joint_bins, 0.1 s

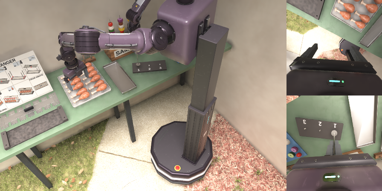R joints 100 13 -133 95 -49 6 -152, 451 -71 155, 0 0 -100, 60 80 0, 5. L joints -40 122 17 100 -59 19 121, 452 431 289, 0 0 -100, 0 -100 0, 110. Torso joints 946. Base. Camera -452 927 1245, 43 -49 -76, -80 -60 -7

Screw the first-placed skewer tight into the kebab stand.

123 132 136 126 120 124 165 0 128 128 128 128 128 128 128 255 128 128 128 128
